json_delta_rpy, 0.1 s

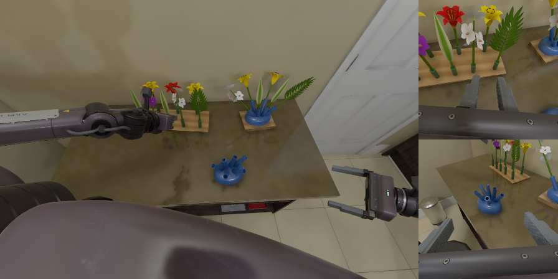R 390 -289 247, 16 92 -37, 99 -17 0, 110. L 494 290 247, 75 -8 -65, -4 -100 7, 26. Base. Camera 121 21 746, 53 16 -83, 29 -96 0

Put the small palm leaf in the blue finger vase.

{"left": {"position": {"x": 11.7, "y": -7.6, "z": -10.7}, "rotation": {"roll": 0.5, "pitch": 0.8, "yaw": 2.6}}}
